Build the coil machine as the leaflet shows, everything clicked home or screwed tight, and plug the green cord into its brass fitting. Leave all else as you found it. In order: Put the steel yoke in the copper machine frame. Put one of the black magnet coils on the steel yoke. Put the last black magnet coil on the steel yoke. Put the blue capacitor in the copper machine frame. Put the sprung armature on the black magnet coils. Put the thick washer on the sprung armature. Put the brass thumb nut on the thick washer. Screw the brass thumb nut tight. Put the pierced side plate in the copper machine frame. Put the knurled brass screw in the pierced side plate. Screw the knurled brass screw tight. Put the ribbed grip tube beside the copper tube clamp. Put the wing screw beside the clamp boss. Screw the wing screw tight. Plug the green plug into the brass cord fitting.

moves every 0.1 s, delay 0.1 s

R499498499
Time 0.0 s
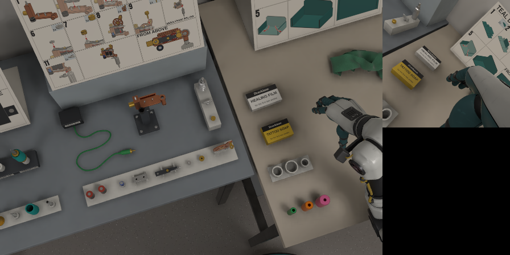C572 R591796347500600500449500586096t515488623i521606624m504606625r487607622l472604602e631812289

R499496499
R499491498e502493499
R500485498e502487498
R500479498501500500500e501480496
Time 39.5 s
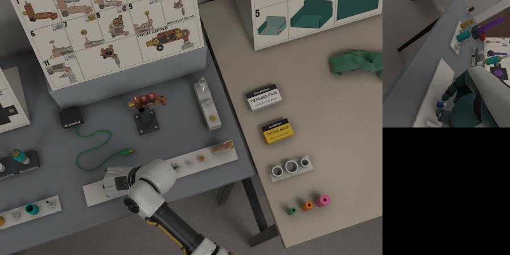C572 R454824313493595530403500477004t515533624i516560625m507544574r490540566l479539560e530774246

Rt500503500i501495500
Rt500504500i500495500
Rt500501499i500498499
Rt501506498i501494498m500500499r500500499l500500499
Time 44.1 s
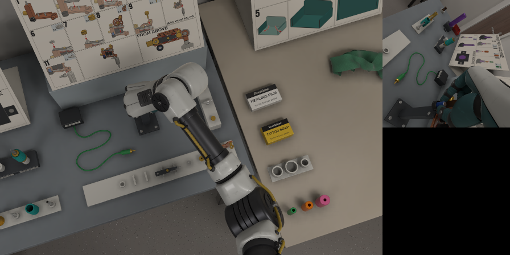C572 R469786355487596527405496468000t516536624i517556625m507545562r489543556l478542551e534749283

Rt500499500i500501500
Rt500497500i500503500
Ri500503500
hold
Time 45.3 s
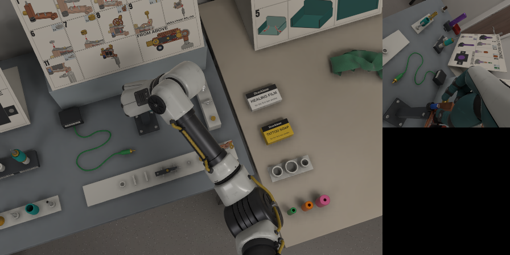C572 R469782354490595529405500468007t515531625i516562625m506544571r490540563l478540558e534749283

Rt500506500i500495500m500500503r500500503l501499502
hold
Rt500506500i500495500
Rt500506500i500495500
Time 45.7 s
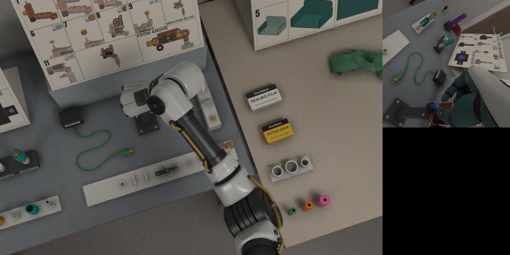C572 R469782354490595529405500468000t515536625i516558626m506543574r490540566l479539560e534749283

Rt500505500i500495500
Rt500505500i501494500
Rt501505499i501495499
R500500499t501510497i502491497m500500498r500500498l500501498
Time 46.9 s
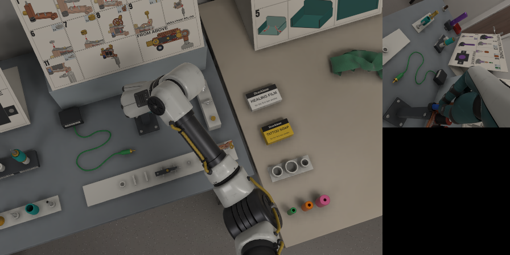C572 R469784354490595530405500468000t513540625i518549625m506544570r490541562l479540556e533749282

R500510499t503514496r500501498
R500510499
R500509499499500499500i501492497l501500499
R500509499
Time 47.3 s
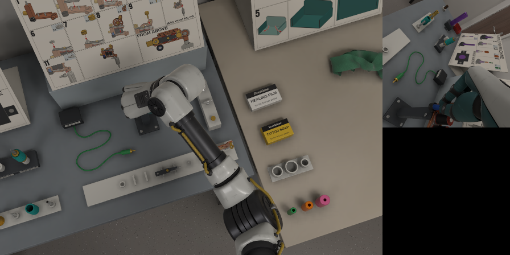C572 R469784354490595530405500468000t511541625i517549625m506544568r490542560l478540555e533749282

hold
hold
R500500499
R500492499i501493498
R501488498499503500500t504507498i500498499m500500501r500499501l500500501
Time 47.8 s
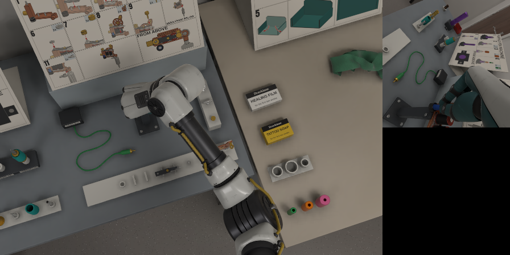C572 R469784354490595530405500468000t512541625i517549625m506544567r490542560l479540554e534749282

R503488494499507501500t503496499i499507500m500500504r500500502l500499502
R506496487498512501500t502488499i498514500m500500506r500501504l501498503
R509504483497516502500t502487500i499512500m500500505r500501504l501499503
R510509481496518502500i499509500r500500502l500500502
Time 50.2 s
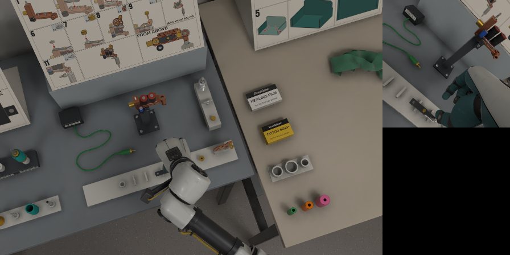C572 R487813326501600502460499592010t515529624i515565625m506544574r490540566l479539559e551774243

R502515496499507500500
R500510498499503500500
hold
hold
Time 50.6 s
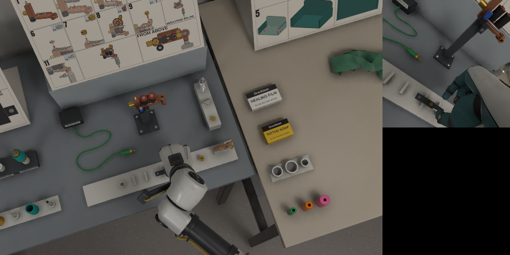C572 R488819324500600500468500595010t515529624i515565625m506544574r490540566l479539559e549774241

hold
hold
hold
R499499500
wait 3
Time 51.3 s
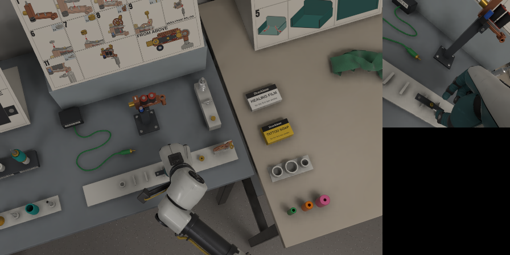C572 R488819325500600500468500595010t515529624i515565625m506544574r490540566l479539559e549774241

R500506499
R500513499
R499517499
R499515499
R499509499
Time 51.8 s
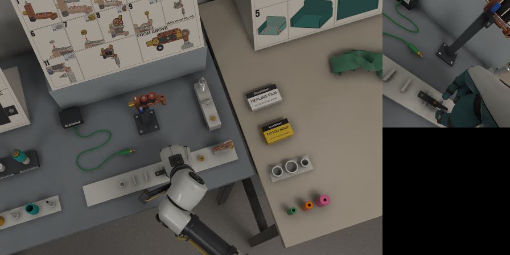C572 R488824325500600500468500595010t515529624i515565625m506544574r490540566l479539559e548775240

hold
hold
Rt500505500i500496500
hold
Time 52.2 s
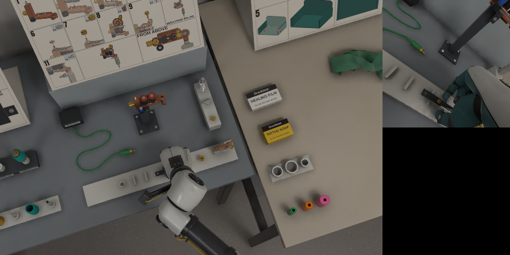C572 R488826325500600500468500595009t515530624i515564625m506544574r490540566l479539559e547775240

Rt500505500i500496500
Rt500505500i500496500
Rt500505500i500496500
Rt500505500i501495500
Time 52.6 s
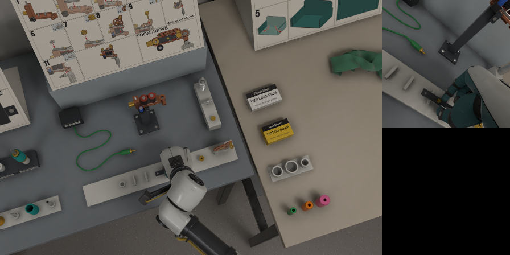C572 R488826325500600500468500595001t515536625i516559625m506544574r490540566l479539559e547775240

Rt500501500
Rt500505498i501496498
Rt500509497i501492497m500500497r500500497l500501498
Rt501511496i501491497l501501497
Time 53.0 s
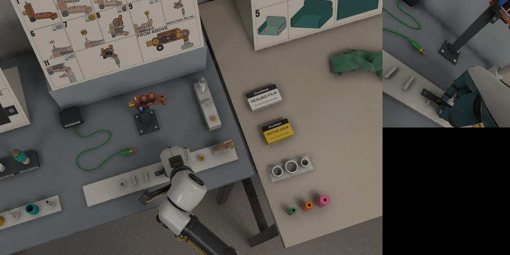C572 R488826325500600500468500595000t515537625i516558625m506544574r490540565l478539559e548775240

Ri501491497m500500497r500500497
Rm500500497r500500497l501501498
Rt500508497i501492497m500500497l500500498
Rt500505499i501495499m500500497r500500497l500500498
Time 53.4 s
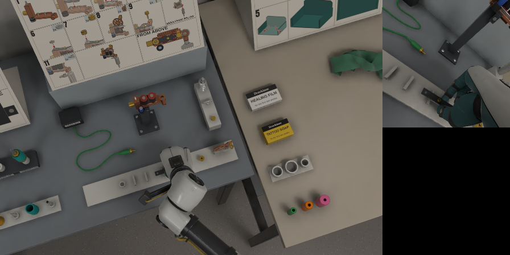C572 R488826325500600500468500595000t515538624i516557625m506544569r490540561l479540555e548775240

Rt500504499i501496499m500500497r500501498l500500498
Rl500501499
R500496499m500500499
R500491499r499501500
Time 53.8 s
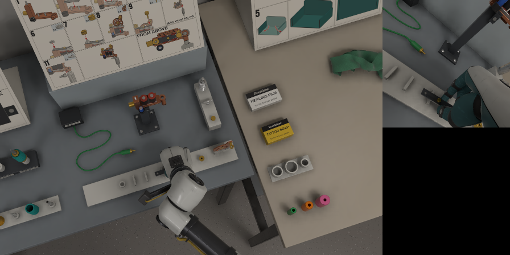C572 R488826325500600500468500595000t515537624i516558626m506544567r491541559l479541554e548775240

R499481502
R497469506
R495459511
R494452517500501500500
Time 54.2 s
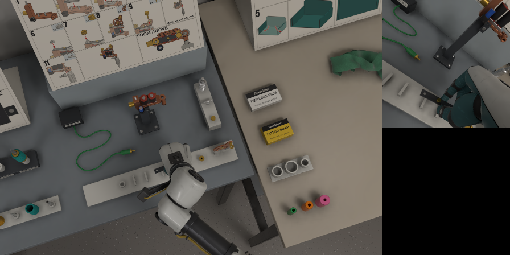C572 R487815327500600500468500595000t515537624i516558626m506544567r490542560l478541554e549774244

R493450521
R493449523
R493450524
R492451525
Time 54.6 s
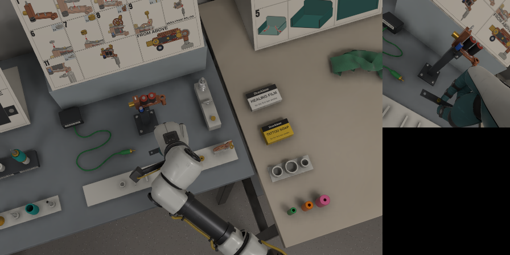C572 R485796336500600500469500595000t515537624i516558626m506544567r490542560l478541554e546769256

R491452528
R489456531500501500500
R488462534
R487469535
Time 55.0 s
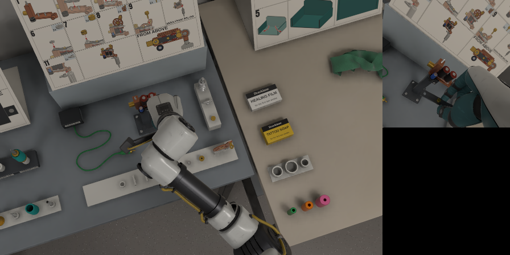C572 R481779348499600500470500595000t515537624i516558626m506544567r490542560l478541554e537762269

R488477533
R489484528t501505498i500495498m500500501l500499501
R492493520t502506498i501494498
R495500514501501499500t502507498i501493498m500500499r500500499l500500499
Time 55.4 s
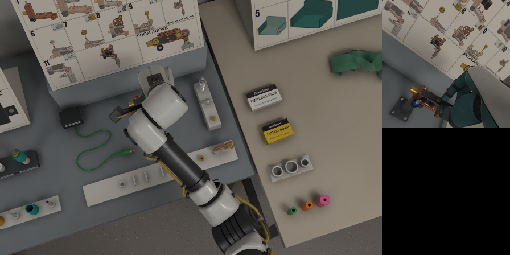C572 R476773360500600499470501595000t515537624i516558625m506544568r490542560l478540554e526755276

R498503507t501508498i501492498m500500498r500501498
Rt500505499i500495499
Rt500504499i500496499r500500501l501500500
Rm500500501l501500501
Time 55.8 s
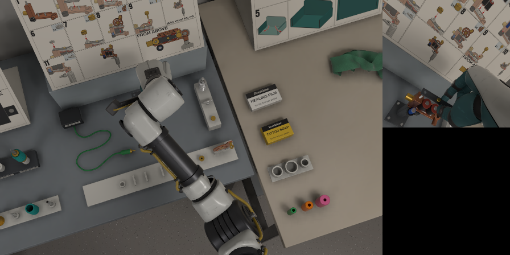C572 R476774363501600500470500596000t516537624i516558626m507544566r490542558l478541553e524755276

hold
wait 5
R500498498
R501499497
R501500496
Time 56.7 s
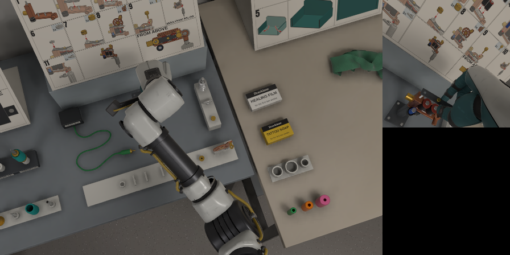C572 R476775362501600500470500596000t516537624i516558626m507544567r490542560l479541554e524755276

R501502496500499501500
R500503497
R501504498
R500504499
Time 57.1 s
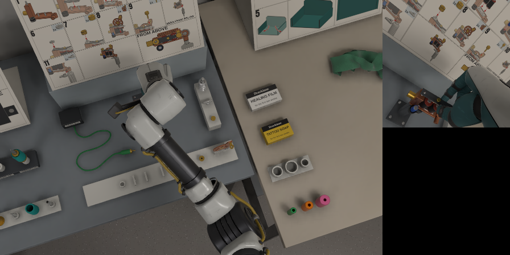C572 R476776362500600500470500595000t516537624i516558626m507544567r490542560l479541554e526756275

R500504499
R500503499
R500504498
R500503498
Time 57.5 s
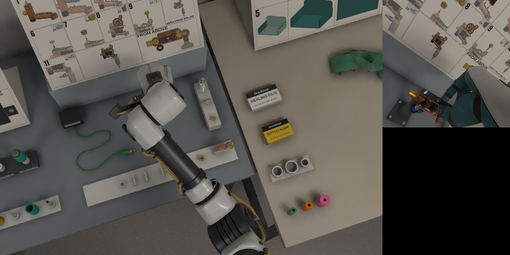C572 R476779362500600500470500595000t516537624i516558626m507544567r490542560l479541554e526756275

hold
hold
Rt500503499m500500501
Rt500501500i500499500
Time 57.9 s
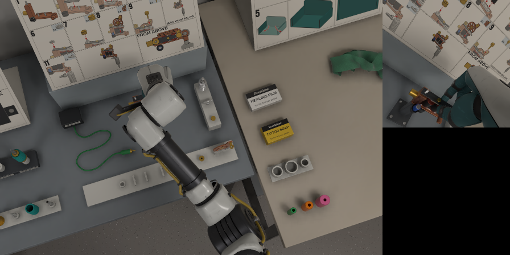C572 R476779362500600500470500595000t516537625i516558626m507544567r490542560l479541554e526756275

Rt500499500i500501500m500500499
Rt500497500i500503500m500500499
Rt500495500i499506500
Ri499505500
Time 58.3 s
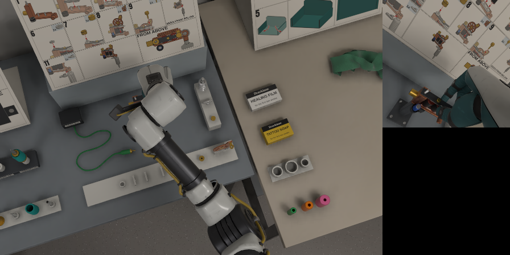C572 R476779362500600500470500595004t515534625i516560626m507544567r490542560l479541554e526756275

Rm500500501
Rm500500502r500499503l500499502
R500496498i500499500m500501504r500499505l500498503
R500490498i500499500
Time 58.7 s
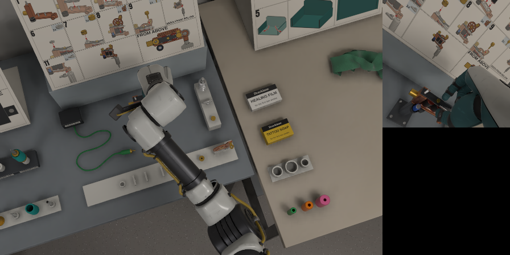C572 R476779362500600500470500595008t515531625i515563626m507544569r490541562l478539556e526756275

R501482498t500496500i500503500m500500502r500499503l501499502
R504479493501499500500m499500502r500500502l501500502
R508481485501498500500
R515488473500496500500m500500502r500500501
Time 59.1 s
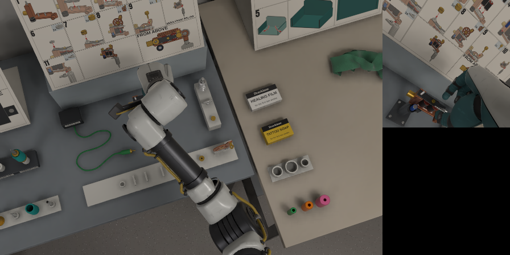C572 R478773359500600501469499595013t515527625i515566626m506545572r490540566l479539559e529756275

R521494465500494500500l500500501
R525507462500493500500
R524519464500493500500m500499501
R521533468499493500500
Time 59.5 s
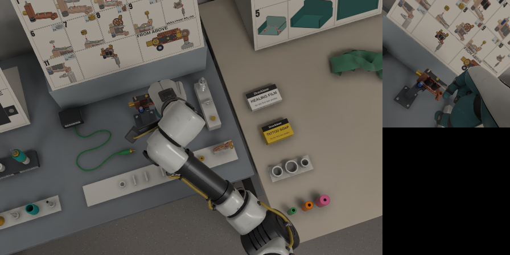C572 R487775346500600501461499592013t515527625i515566626m507544573r490540566l479539559e550758271

R518542473499493500500m500499501
R517548477499493500500
R516549479500494500500
R515550481500494500500
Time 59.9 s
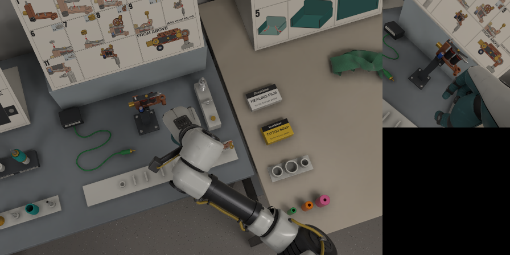C572 R494794337500600501452499588013t515527625i515566626m507543574r490540566l479539559e565759262

R514549482500494500500
R512546484499495500500
R510541487500496500500
R506532491500497500500
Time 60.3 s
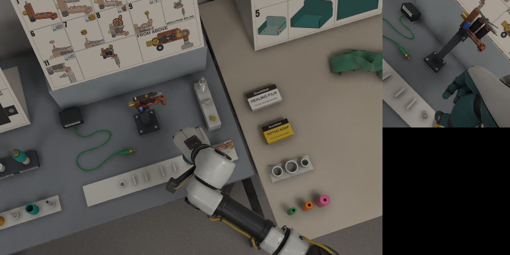C572 R499812330500600500446500584013t515527625i515566626m507543574r490540566l479539559e569763253

R503523495
R501512498
hold
hold
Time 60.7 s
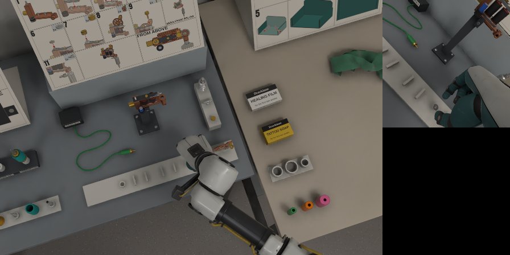C572 R500819329500600500445500584013t515527625i515566626m507543574r490540566l479539559e569765250

hold
hold
hold
R498498500
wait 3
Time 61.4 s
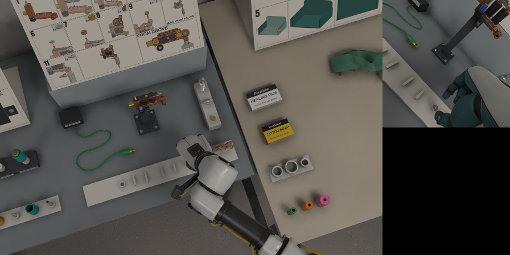C572 R500819330500600500445500584013t515527625i515566626m507543574r490540566l479539559e568765250

R499506499
R499513499
R499517499
R499515500
R499509500
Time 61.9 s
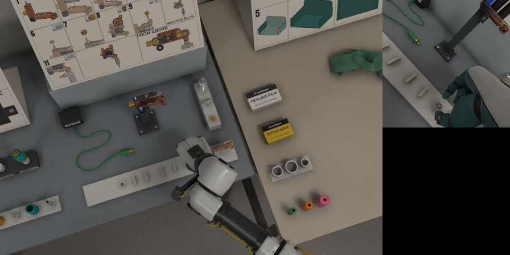C572 R500824329500600500445500584013t515527625i515566626m507543574r490540566l479539559e565767248

hold
hold
Rt500506500i501493500
hold
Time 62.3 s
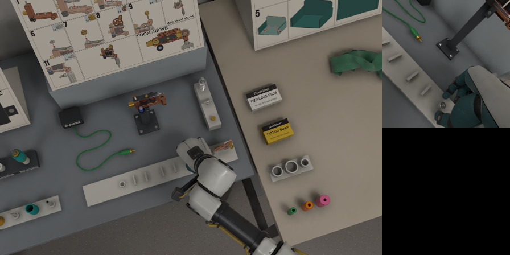C572 R500826330500600500445500584012t515528625i515565626m507543574r490540566l479539559e565767248

Rt500506500i501493500
Rt499506500i500493500
Rt499505500i500493500
Rt500502499i500495499
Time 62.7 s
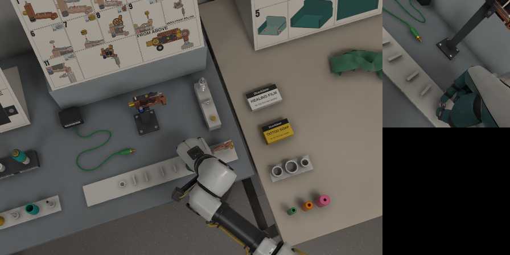C572 R500826330500600500445500584002t515534625i516558627m507543574r490540566l479539559e565767248

Rt501506498i501493497r500500499
Rt502511496i502490495m500500497r500500497l501501498
Ri501491496
Rm500500497r500500497l501500497
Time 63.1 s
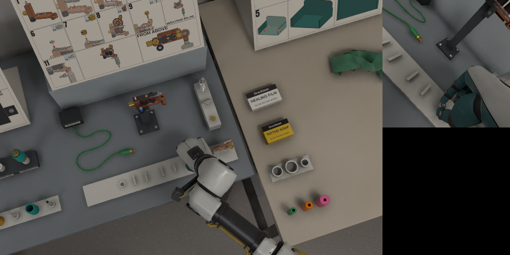C572 R500826330500600500445500584000t515535624i516556625m507544572r490540564l479539558e565767248

Rt501510497i502490497m500500497r500500497l501500497
Rm500500497r500500497
hold
Rm500500497r500500497l500500498
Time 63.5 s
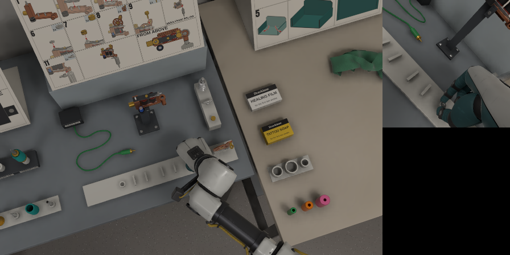C572 R500826330500600500445500584000t515535624i517557626m507544569r490540561l480539555e565767248

R499496499
R499491499m500500497r500501497l500500498
R498481502
R494469506m500500497l500501499
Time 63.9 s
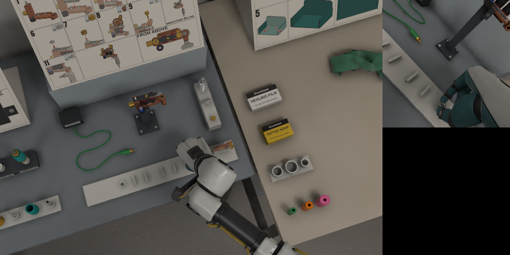C572 R500823330500600500445500584000t515535624i517557626m507544565r490541558l479539553e566766249

R489458511
R484452515m500501498r499501499l500501499
R481449518
R479448520
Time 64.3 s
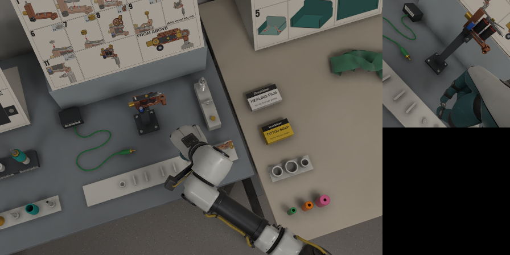C572 R494806335500600500445499584001t515535624i517557626m507545563r490542557l478541552e565762258

R478448521r500501499l500501499
R478449521
R476450522
R474452523
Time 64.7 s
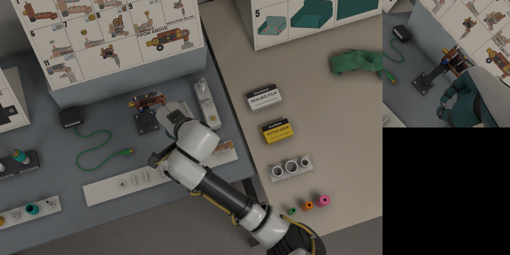C572 R486786344500600500445500584001t515535624i517557626m507545563r490542556l478541551e553759268

R471458524
R468467526
R467477525
R469487521
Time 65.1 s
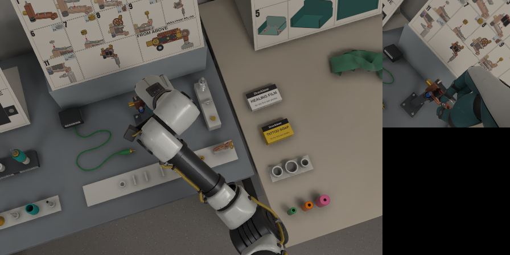C572 R473772355500600500445500583001t515535624i517557626m507545563r490542556l478542551e531756276

R477498514
R485505509
R493507504
R497503500501500500500
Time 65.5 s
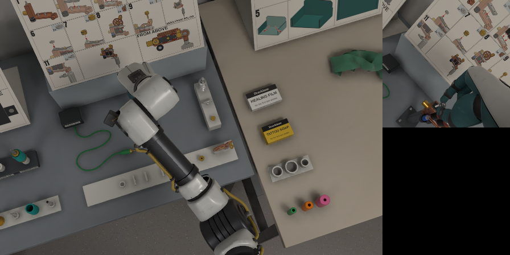C572 R466774359500600500445500584001t515535624i517557626m507545563r490542556l478542551e521754277

hold
R500498498
hold
hold
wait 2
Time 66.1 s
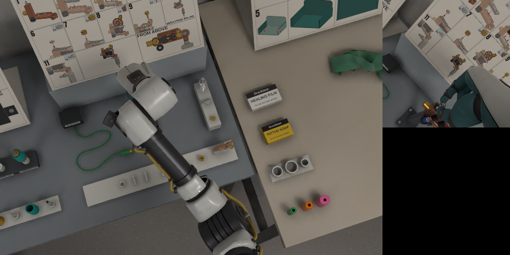C572 R466774359500600500445500583001t515535624i517557626m507545563r490542556l478542551e521754276

R501497498
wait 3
R501499499
R501500498
R500501498
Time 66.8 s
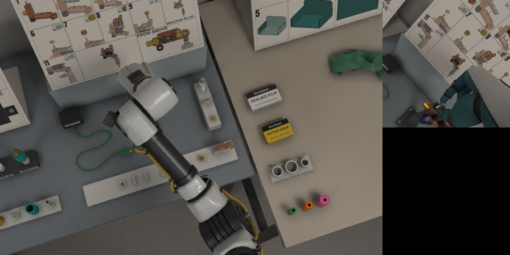C572 R467774359500600500445500583001t515535624i517557626m507545563r490542556l478542551e521754276

R500502498t502510498r500501500
R500503498
R500504498
R500503498
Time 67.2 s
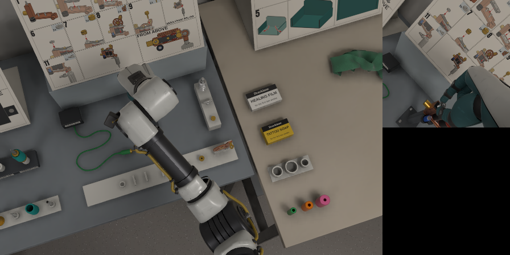C572 R467776359500600500445500583001t516535625i517557626m507545563r490543556l478542551e522755276

R500504498
hold
R500501499
hold
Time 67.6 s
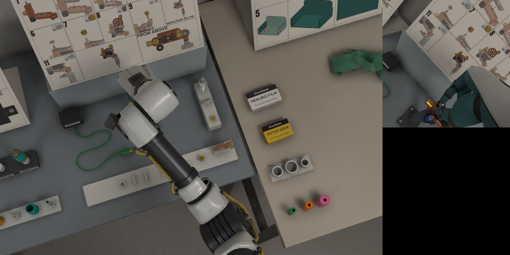C572 R467777359500600500445500583001t516535625i517556626m507545563r490543556l478542551e522755276

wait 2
Rt500505499i500495499
Rt500501500i500500501
Rt500498500i500502500
Rt500496499i500504499
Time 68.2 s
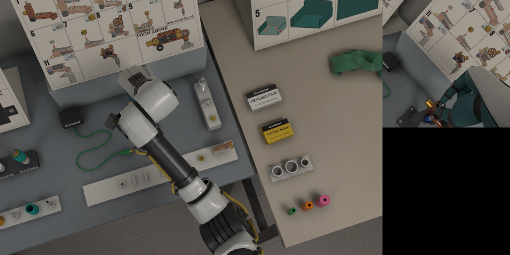C572 R466777359500600500445500583003t516534625i516557627m507545563r490543556l478542551e522755276

Rt500493499i499508498m500500502r500499502l500499501
R500499498i499508499m500497504r500500504l501497503
Rt500497500m500499507r500499505l501498505
Rt499501500i499501500m500500504r500499503
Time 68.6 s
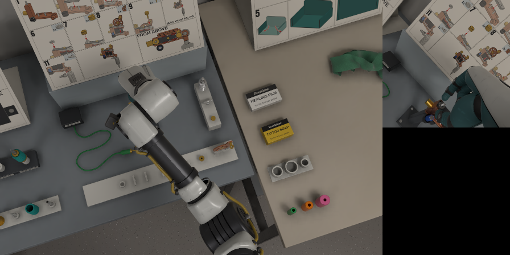C572 R467778359500600500445500583012t516527625i516565625m507543566r490543559l478539553e522755275

R500493498m500500503r500497504
R500485498m500500502r500498503l500501503
R504479497500498500500t500497500i500502501r500498503l500500504
R509479495500495500500t500497500m499500502r500500502l500500502
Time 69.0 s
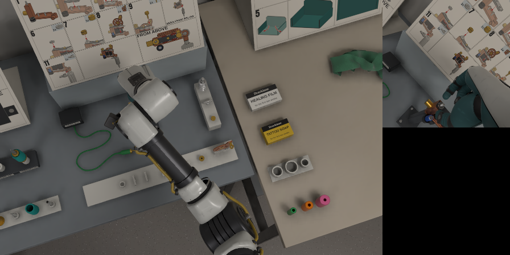C572 R466775359500600500445500583011t515529625i515565625m507543570r490540564l479540557e522754276

R519485491500491500500i500502500m499500502r500500502l500500501
R528492486501487501500m500500502l500500501
R535503480501483501500m500500502
R536517474500482500500m500501502
